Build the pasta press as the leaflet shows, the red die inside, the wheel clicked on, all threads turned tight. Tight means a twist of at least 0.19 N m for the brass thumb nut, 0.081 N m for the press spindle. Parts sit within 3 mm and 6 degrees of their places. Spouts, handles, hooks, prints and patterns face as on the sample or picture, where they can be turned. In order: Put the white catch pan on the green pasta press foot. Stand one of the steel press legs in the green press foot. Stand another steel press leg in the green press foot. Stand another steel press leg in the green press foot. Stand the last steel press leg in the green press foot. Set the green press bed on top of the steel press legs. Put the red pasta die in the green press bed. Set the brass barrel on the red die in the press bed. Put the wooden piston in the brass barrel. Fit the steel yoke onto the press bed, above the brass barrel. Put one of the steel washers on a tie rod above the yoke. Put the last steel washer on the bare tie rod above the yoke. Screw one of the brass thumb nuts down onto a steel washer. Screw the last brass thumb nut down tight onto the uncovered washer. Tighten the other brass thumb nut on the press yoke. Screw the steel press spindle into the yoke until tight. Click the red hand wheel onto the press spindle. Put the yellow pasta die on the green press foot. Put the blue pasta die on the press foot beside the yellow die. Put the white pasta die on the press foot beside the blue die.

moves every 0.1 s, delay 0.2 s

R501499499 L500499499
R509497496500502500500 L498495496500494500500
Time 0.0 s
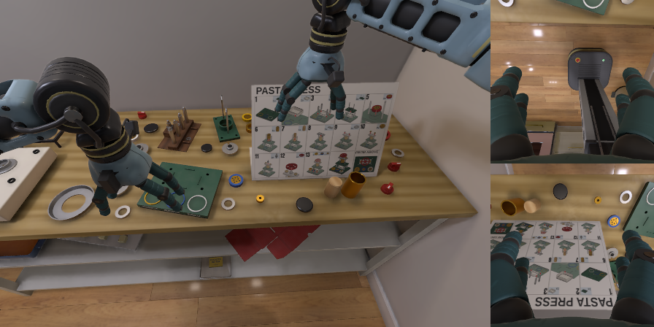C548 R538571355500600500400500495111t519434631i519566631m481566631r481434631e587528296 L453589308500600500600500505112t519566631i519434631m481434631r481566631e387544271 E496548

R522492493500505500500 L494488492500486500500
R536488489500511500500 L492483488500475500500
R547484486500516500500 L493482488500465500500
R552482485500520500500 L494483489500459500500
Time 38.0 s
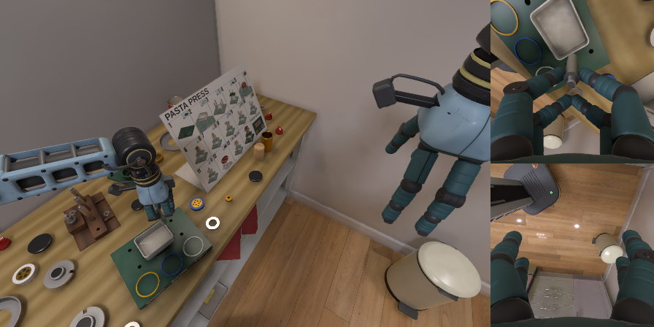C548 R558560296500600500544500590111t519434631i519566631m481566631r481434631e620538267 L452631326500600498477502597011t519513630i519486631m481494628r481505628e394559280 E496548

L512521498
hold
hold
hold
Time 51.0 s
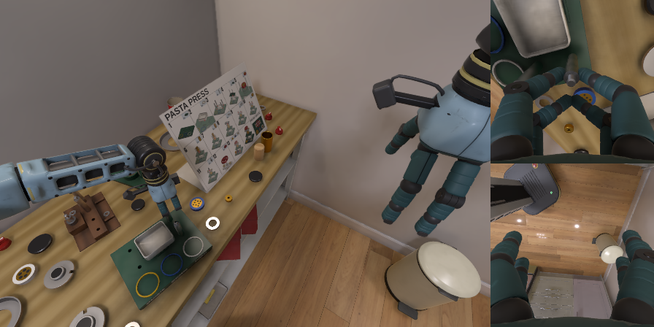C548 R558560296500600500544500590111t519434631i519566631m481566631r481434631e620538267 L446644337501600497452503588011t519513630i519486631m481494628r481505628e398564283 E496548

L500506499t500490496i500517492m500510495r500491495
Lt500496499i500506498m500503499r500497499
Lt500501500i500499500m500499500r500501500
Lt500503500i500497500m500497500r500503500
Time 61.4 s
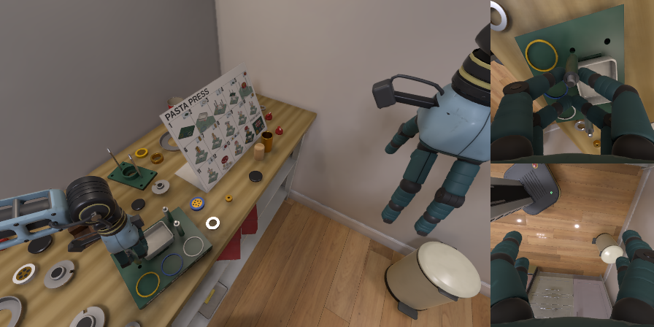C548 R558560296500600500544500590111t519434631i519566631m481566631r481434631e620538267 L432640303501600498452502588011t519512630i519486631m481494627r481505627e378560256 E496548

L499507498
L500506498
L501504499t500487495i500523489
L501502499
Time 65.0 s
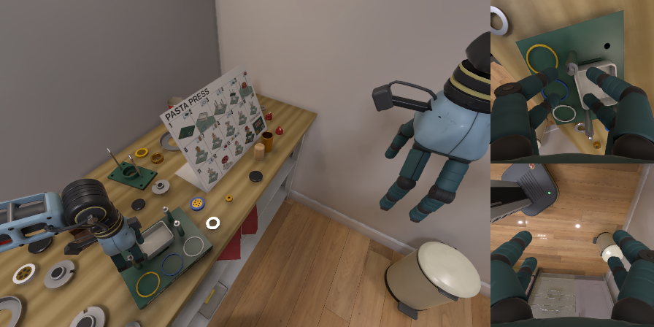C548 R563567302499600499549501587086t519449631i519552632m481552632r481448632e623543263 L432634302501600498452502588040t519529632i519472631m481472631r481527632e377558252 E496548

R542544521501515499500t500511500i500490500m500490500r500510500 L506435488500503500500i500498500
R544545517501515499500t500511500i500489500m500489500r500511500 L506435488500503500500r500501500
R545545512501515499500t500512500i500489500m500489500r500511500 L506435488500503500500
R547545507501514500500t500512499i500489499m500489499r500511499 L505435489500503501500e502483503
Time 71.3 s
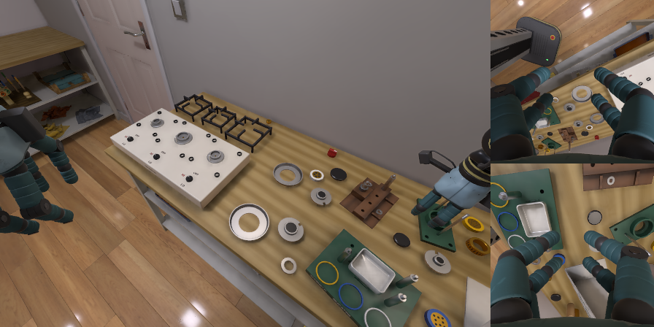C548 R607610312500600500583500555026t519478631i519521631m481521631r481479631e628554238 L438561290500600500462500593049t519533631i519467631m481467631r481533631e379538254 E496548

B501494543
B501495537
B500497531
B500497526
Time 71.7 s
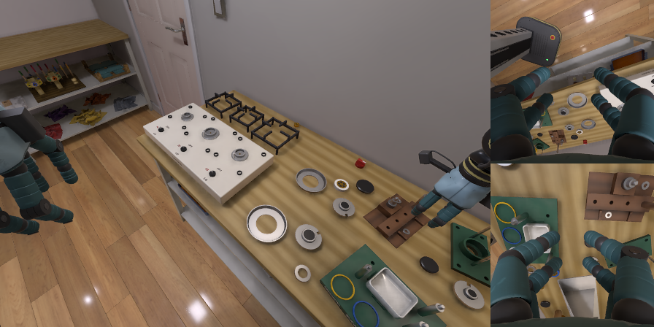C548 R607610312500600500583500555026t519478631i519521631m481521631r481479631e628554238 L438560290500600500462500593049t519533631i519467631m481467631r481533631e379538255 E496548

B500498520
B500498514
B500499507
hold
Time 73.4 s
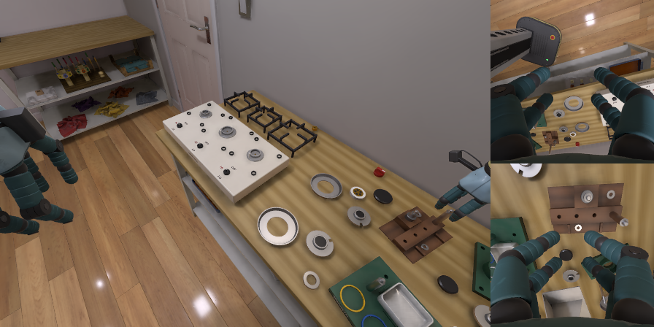C548 R637621321499600500594501535026t519478631i519521631m481521631r481479631e628554247 L438560290500600500462500593049t519533631i519467631m481467631r481533631e378538255 E496548

R539531511500511498500
R526530508501509498500
R514520504
hold
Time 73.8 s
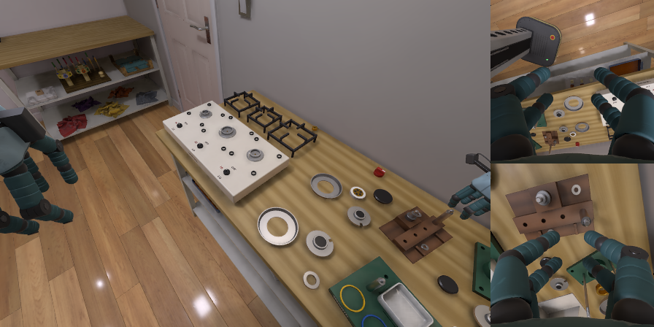C548 R654631326499600500598501520026t519478631i519521631m481521631r481479631e625557258 L438560290500600500462500593049t519533631i519467631m481467631r481533631e378538254 E496548

R501502499
hold
hold
R498507499
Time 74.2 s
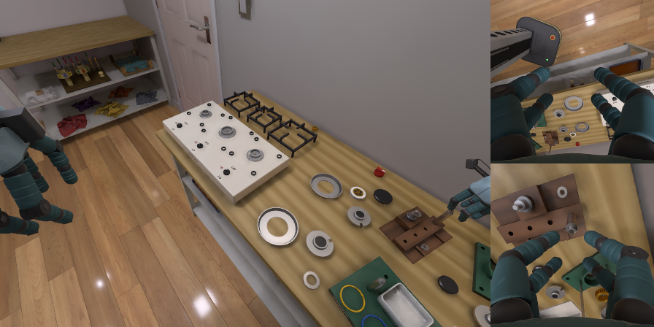C548 R656635326500600501599500517026t519478631i519521631m481521631r481479631e625558260 L438560290500600500462500593049t519533631i519467631m481467631r481533631e378538254 E496548

R498515498
R498522498
R499524498
R499520499500500500500
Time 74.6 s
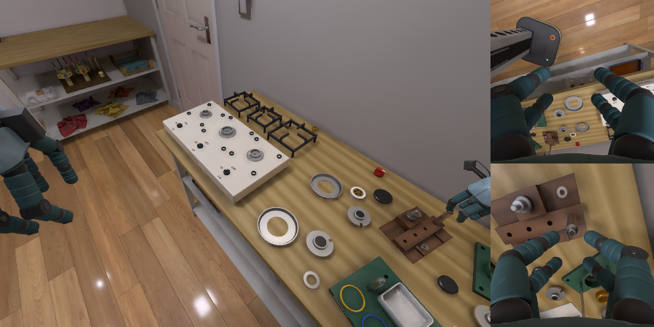C548 R656639326500600501599500517026t519478631i519521631m481521631r481479631e624559261 L438560290500600500462500593049t519533631i519467631m481467631r481533631e378538254 E496548

R499514499
hold
R499502499
hold
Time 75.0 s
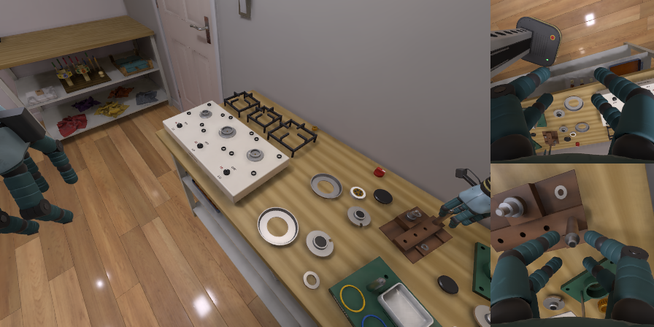C548 R656646326500600500599500517026t519478631i519521631m481521631r481479631e623561263 L438560290500600500462500593049t519533631i519467631m481467631r481533631e378538254 E496548

Rt500506500i500495500m500495500r500505500
Rt500510500
Rt500505500i500495500m500495500r500505500
Rt500505500i500495500m500495500r500505500
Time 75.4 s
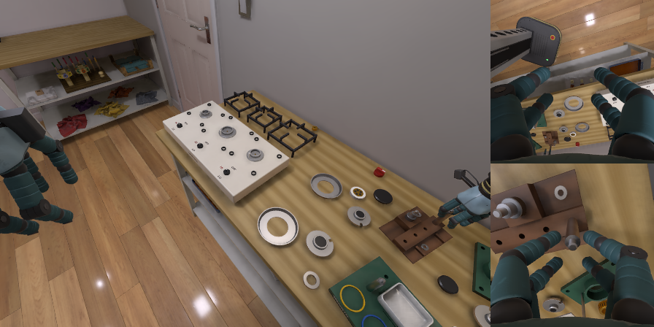C548 R656646326500600500599500517018t519484631i519518631m481518631r481482631e623561263 L438560290500600500462500593049t519533631i519467631m481467631r481533631e378538254 E496548

Rt500501500i500495500m500495500r500505500
Rt500503499i500496499m500497499r500503499
Rt500508496i500488495m500490495r500510495
Rt500513494i500481491m500483492r500517492
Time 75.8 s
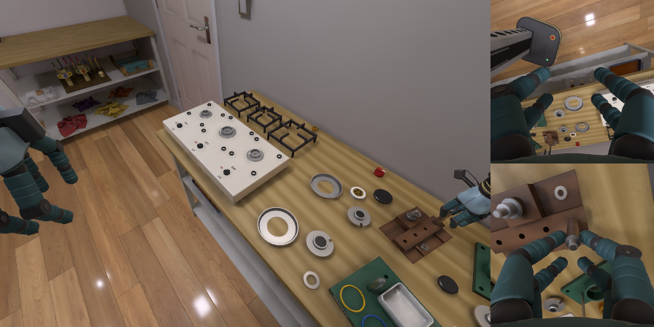C548 R656646326500600500599500517013t519486631i519516632m481513631r481487631e623561263 L438560290500600500462500593049t519533631i519467631m481467631r481533631e378538254 E496548

Rt500514493i500478489m500483491r500517491
Rt500514494i500478489m500487494r500513494
hold
hold
hold
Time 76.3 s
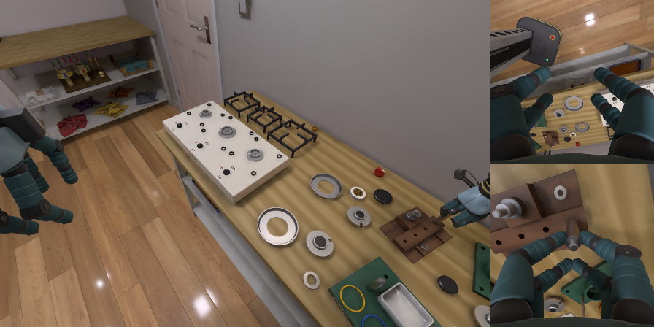C548 R656646326500600500599500517010t519488630i519514631m481506628r481495628e623561263 L438560290500600500462500593049t519533631i519467631m481467631r481533631e378538254 E496548

hold
R499498499
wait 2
R498490498
R497482497500499500500
R491474493500496500500
R484472488500491500500
R475474481500486500500
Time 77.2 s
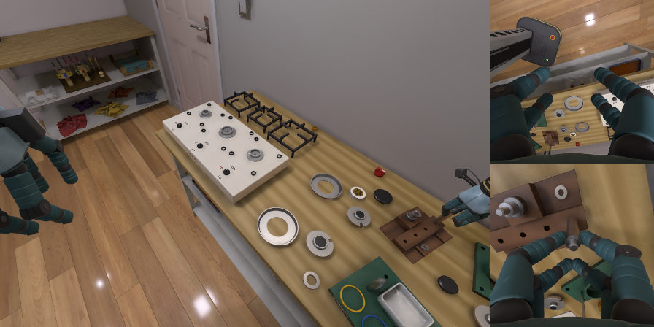C548 R655643326500600500598500518010t519488630i519514631m481506628r481495628e624559260 L438560290500600500462500593049t519533631i519467631m481467631r481533631e378538254 E496548

R468480476500481500500
R464486473500479500500
R462491472500478500500
R461494472500478500500e503497466 Le500499500
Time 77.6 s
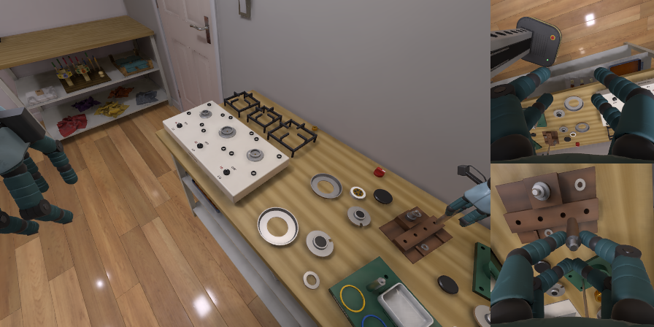C548 R647635320501600500594499534010t519488630i519514631m481506628r481495628e627555248 L438560290500600500462500593049t519533631i519467631m481467631r481533631e378538254 E496548

R461495471500478500500
R460496471500478501500
R460497471500478501500
R460497471500478501500
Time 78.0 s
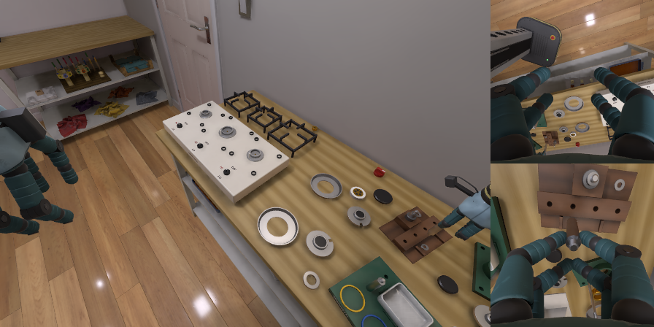C548 R634633311502600501582498557010t519488630i519514631m481506628r481495628e628554236 L438561290500600500462500593049t519533631i519467631m481467631r481533631e378538254 E496548

R461497471500478501500
R461497471500477501500
R461499471500477501500
R461502471500478500500
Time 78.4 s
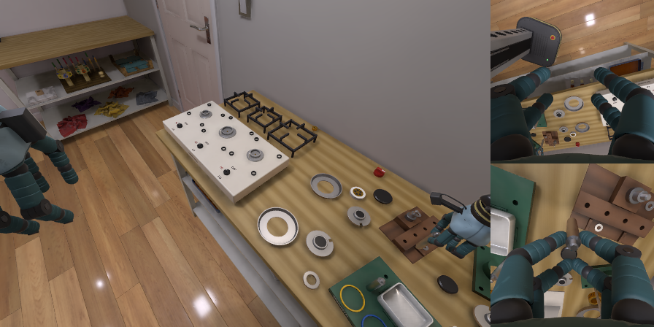C548 R621632301501600502564497577010t519488630i519514631m481506628r481495628e627553227 L438561290500600500462500593049t519533631i519467631m481467631r481533631e378538255 E496548

R463506473500479501500
R469514477499482501500e499498492
R477519483500485501500e500500497
R486516489e500502501
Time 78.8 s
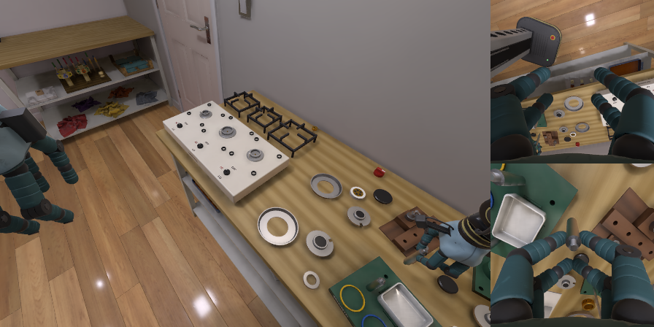C548 R608633292501600503542497591010t519488630i519514631m481506628r481495628e626551221 L438561290500600500462500593049t519533631i519467631m481467631r481533631e379538255 E496548

hold
hold
hold
hold
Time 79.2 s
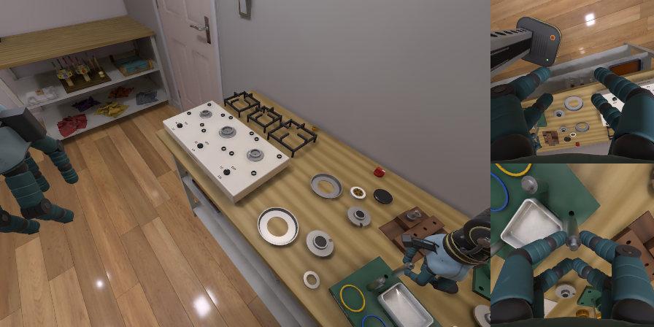C548 R604638289500600503533497594010t519488630i519514631m481506628r481495628e626551222 L438560290500600500462500593049t519533631i519467631m481467631r481533631e379538255 E496548

hold
R500499499500499500500
R501500500
hold
R500500499500500500500
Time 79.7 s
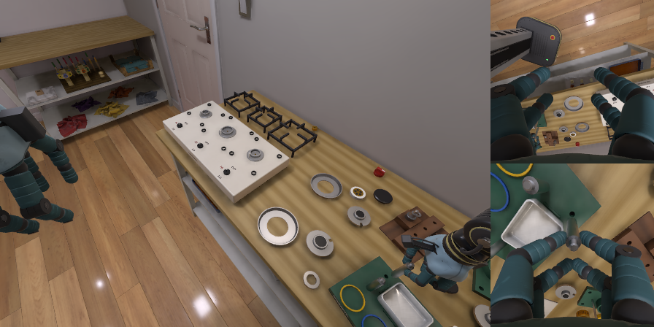C548 R604638289500600503532497595010t519488630i519514631m481506628r481495628e626551222 L438560290500600500462500593049t519533631i519467631m481467631r481533631e379538255 E496548

hold
hold
hold
R496505501t500513495i500477489
R494510502
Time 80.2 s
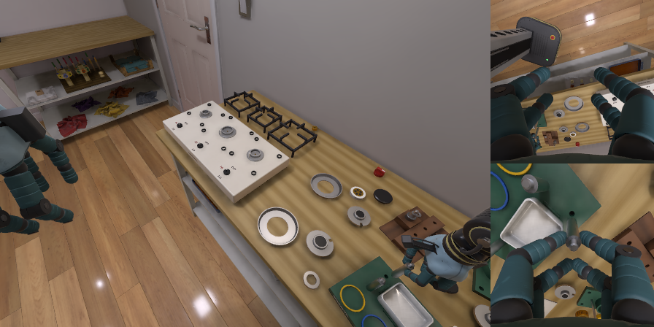C548 R604638289500600503532498595010t519488630i519514631m481506628r481495628e626551222 L438560290500600500462500593049t519533631i519467631m481467631r481533631e379538255 E496548

R494512501
R497509500
R499507499
R500506499
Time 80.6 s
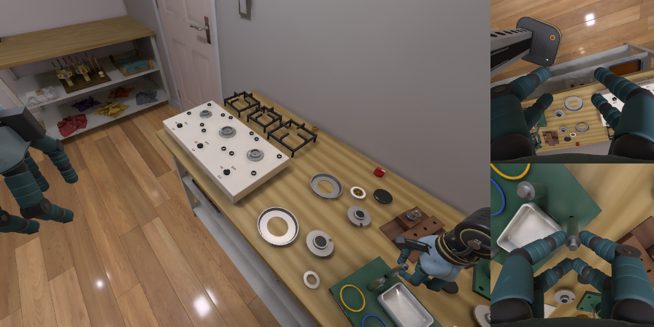C548 R602642290500600502532498595010t519487630i519514631m481506628r481495628e627552225 L438560290500600500462500593049t519533631i519467631m481467631r481533631e379538255 E496548

R499504499
hold
hold
hold
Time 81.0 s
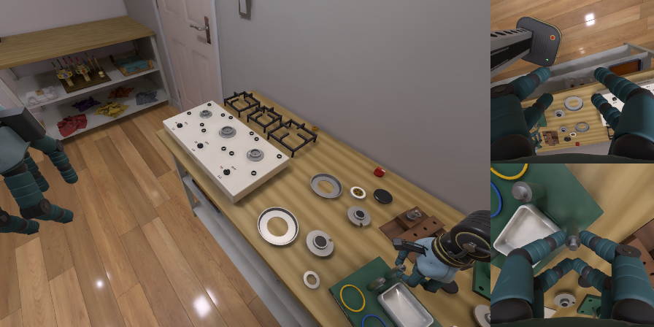C548 R602644290500600503532498595010t519487630i519514631m481506628r481495628e627552226 L438560290500600500462500593049t519533631i519467631m481467631r481533631e379538255 E496548

R500503499
R500506499t500510496i500483492m500491495r500509495
Rt500503499i500494498m500497499r500503499
Rt500499500i500501500m500501500r500499500
Rt500497500i500503500m500503500r500497500
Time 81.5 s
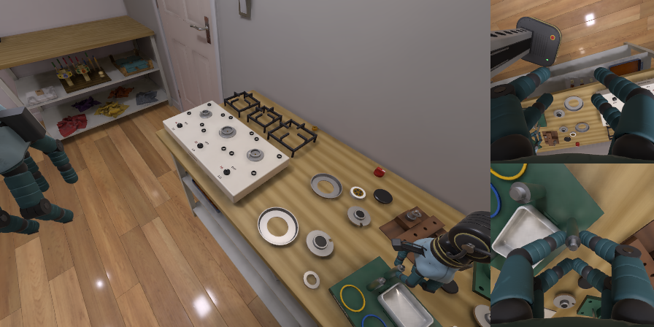C548 R602645290500600503532498595011t519487630i519514631m481506628r481494628e627552227 L438560290500600500462500593049t519533631i519467631m481467631r481533631e379538255 E496548

Rt500495500i500505500m500505500r500495500
Rt500494500i500506500m500509502r500491502
R500500499i500503500m500509502r500490502
Rm500508502r500492502
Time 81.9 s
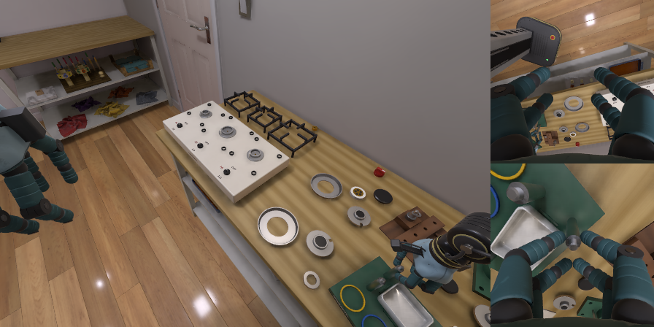C548 R602646290500600503532498595019t519483631i519519631m481510628r481490628e628552227 L438560290500600500462500593049t519533631i519467631m481467631r481533631e379538255 E496548

Rr500495501
Rm500503501r500497501
Rm500502501r500498501
hold
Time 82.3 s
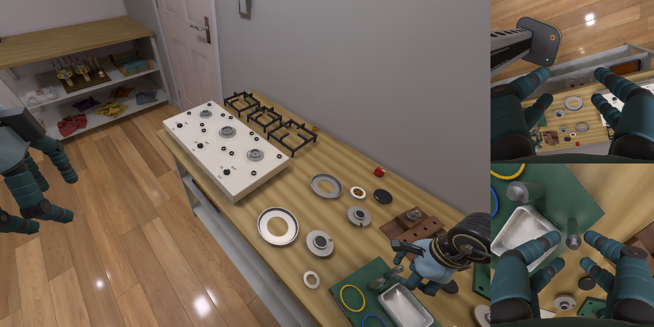C548 R602646290500600503532498595025t519480631i519521631m481519631r481481631e627552227 L438560290500600500462500593049t519533631i519467631m481467631r481533631e379538255 E496548

hold
Rr500499500 E491499
E468498
E438496
E415494
E412493
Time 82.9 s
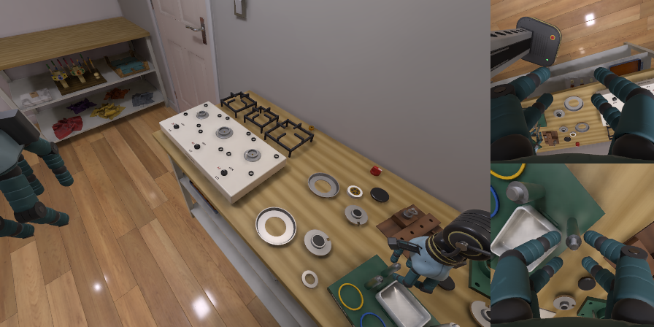C548 R598646296500600503526498597025t519480631i519521631m481520631r481480631e627552235 L434560286500600500456500590049t519533631i519467631m481467631r481533631e377538247 E493547

E432495
hold
hold
hold
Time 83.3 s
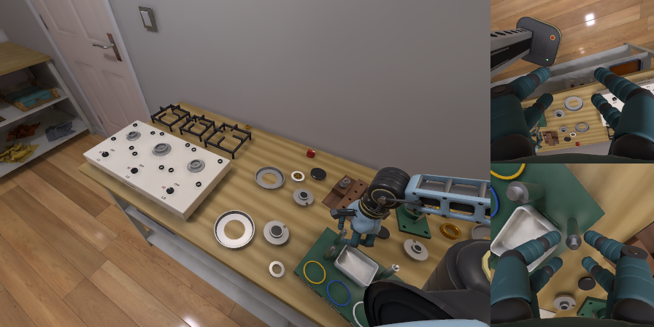C546 R571646324499600502493498600025t519480631i519521631m481520631r481480631e619553276 L420561260500600500429500570049t519533631i519467631m481467631r481533631e379539205 E473546

hold
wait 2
R500497499
R500483499
R502468500500502500500t500494500i500506500m500507500r500494500
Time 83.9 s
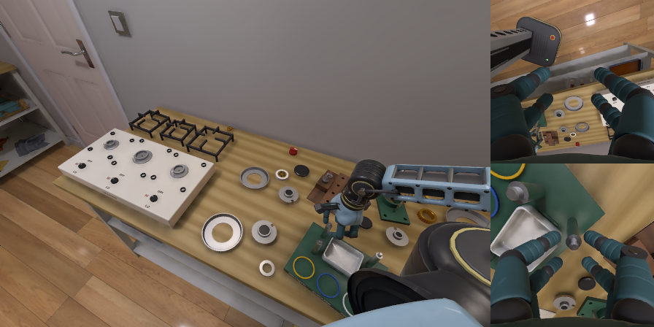C546 R568646327499600502489498599025t519480631i519521631m481520631r481480631e617553280 L419561258500600500427500568049t519533631i519467631m481467631r481533631e380539200 E471546

R512458505500511500500t500482500i500518500m500519500r500482500e506497475
R525457511500522500500t500481500i500519500m500520500r500480500e505499473
R538466519500533500500e504500477
R547476523499540500500t500494500e502502485
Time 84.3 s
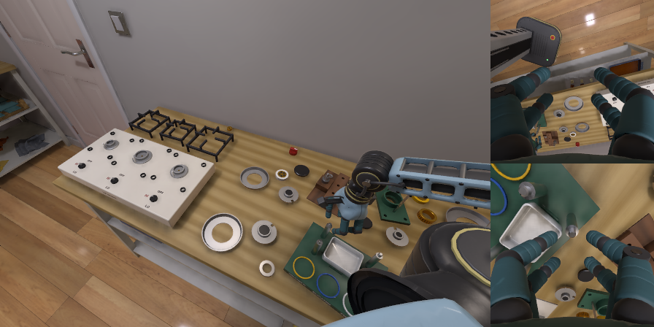C546 R570636328499600503496497600046t519468631i519531631m481530631r481470631e619552273 L419561257500600500426500568049t519533631i519467631m481467631r481533631e380539200 E471546

R552485527499543500500r500497500e501502493
R554489528499544500500e500503499
R555491528500544499500i500501500e500502502
R554492527500545499500e499503508
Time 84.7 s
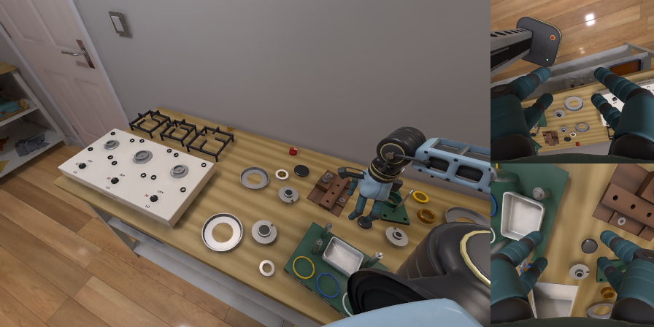C546 R586628336499600502541499591065t519459631i519540631m481541631r481459631e619552269 L419561258500600500427500568049t519533631i519467631m481467631r481533631e380539200 E471546

R554492527500545499500e499504511
R554493527500545500500
R554493527500544500500
R554494527500544499500
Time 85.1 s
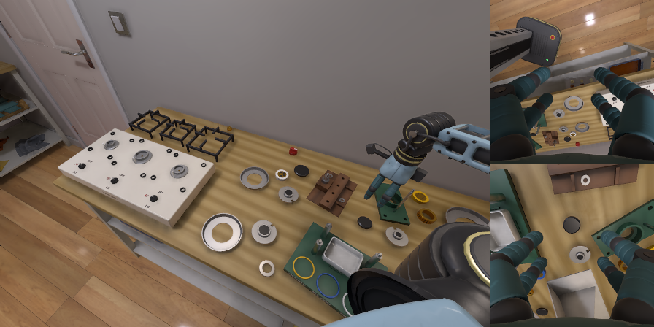C546 R604625346500600501582500558065t519459631i519541631m481541631r481459631e619554273 L419561258500600500426500568049t519533631i519467631m481467631r481533631e380539200 E471546

R554496527500544499500
R552501526500543499500
R543510522501536499500
R532517516501527499500
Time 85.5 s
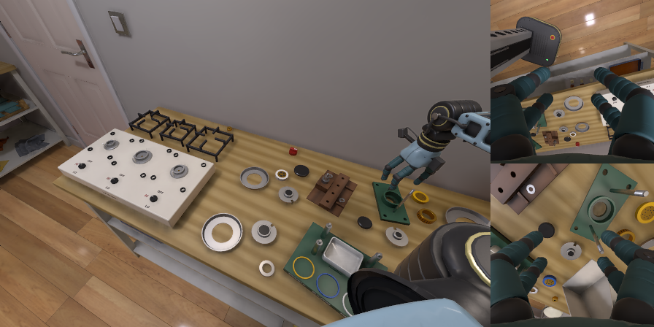C546 R623624355499600500600501508065t519459631i519541631m481541631r481459631e616554282 L419561258500600500426500568049t519533631i519467631m481467631r481533631e380539200 E471546

R518515509501516498500
hold
R502502499
hold
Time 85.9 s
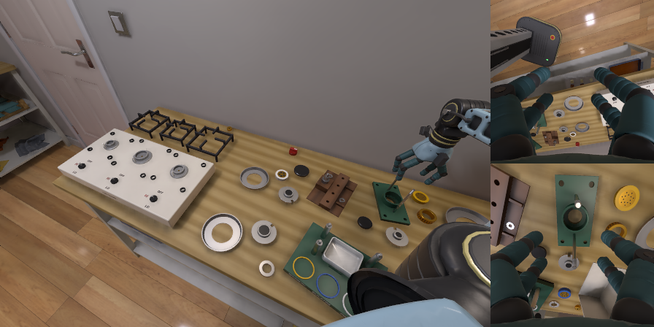C546 R633629360499600500598501478065t519459631i519541631m481541631r481459631e614555289 L419561257500600500426500568049t519533631i519467631m481467631r481533631e380539200 E471546

hold
hold
hold
R500507500
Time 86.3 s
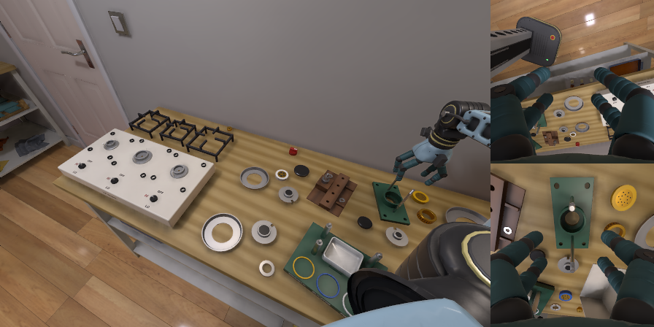C546 R634629361500600500597500477065t519459631i519541631m481541631r481459631e614555289 L419561257500600500426500568049t519533631i519467631m481467631r481533631e380539200 E471546

R500516500
R500529500500500501500
R500538499
R500544499
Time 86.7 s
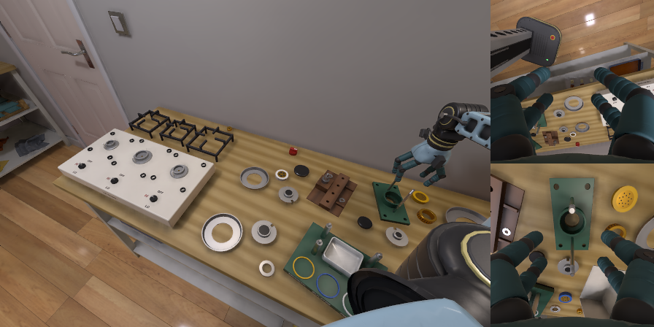C546 R634633361500600500597500477065t519459631i519541631m481541631r481459631e613555291 L419561257500600500427500568049t519533631i519467631m481467631r481533631e380539200 E471546

R500545499
R500545499
R500543499
R500532499
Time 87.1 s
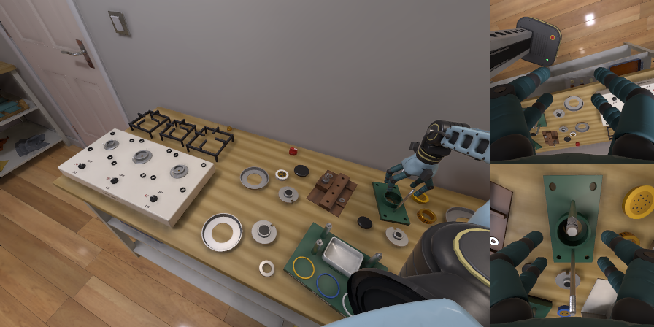C546 R634648361499600500597501477065t519459631i519541631m481541631r481459631e609558299 L419561257500600500426500568049t519533631i519467631m481467631r481533631e380539200 E471546

R500520499
hold
R500502498
hold
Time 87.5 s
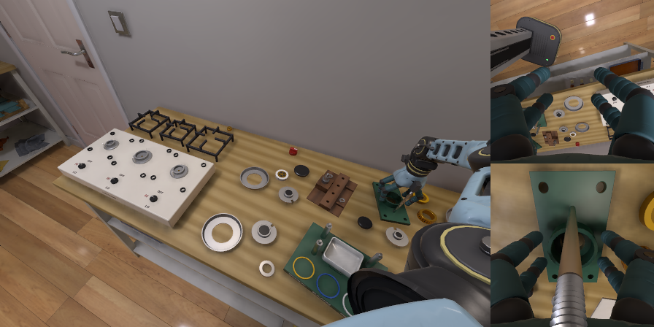C546 R634659361499600500597501477065t519459631i519541631m481541631r481459631e605563304 L419561257500600500426500568049t519533631i519467631m481467631r481533631e380539200 E471546

Rt500506500i500494500m500494500r500506500
Rt500503500i500495500m500495500r500505500
Rt500514498i500479497m500479497r500521497
Rt500505500i500495500m500495500r500505500
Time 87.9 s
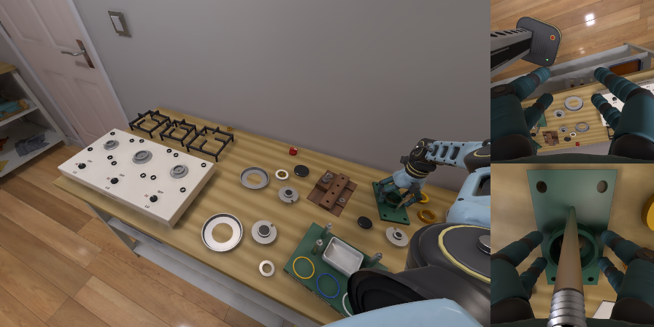C546 R634659361499600500597501477060t519462631i519539631m481539631r481461631e605562304 L419561257500600500426500568049t519533631i519467631m481467631r481533631e380539200 E471546

Rt500505500m500501500r500499500
Rt500509499i500485497m500484497r500517497
Rt500522494i500465488m500465488r500536488
Rt500531488i500453476m500452476r500547477
